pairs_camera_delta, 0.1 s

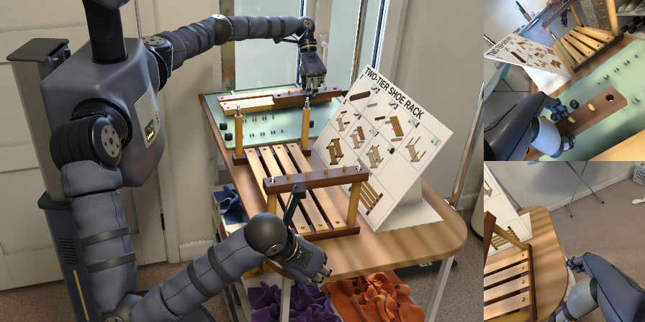R 120 191 1028, -10 14 99, 87 50 2, 96, tips 15 -12 123, 21 106 124, 4 106 125, -13 107 122, -28 104 102. L 223 -233 1669, 0 84 54, -26 -53 81, 29, tips 15 -24 124, 24 -68 125, 7 -69 125, -10 -43 56, -22 -42 51. Base. Camera 806, -1 -84 -55

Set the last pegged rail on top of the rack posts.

R: position x=-1 y=+0 z=+0 thumb thumb_x=+0 thumb_y=+0 thumb_z=+0 | L: position x=-17 y=-4 z=-43 rotation rx=+0.0 ry=+0.4 rz=+0.3 grip=-15 thumb thumb_x=+1 thumb_y=-12 thumb_z=-3 index index_x=-1 index_y=+7 index_z=-2 middle middle_x=+0 middle_y=+6 middle_z=-2 ring ring_x=+0 ring_y=-1 ring_z=+0 little little_x=+1 little_y=+0 little_z=+1 | base forward=+0 left=+0 turn_left=+0.0
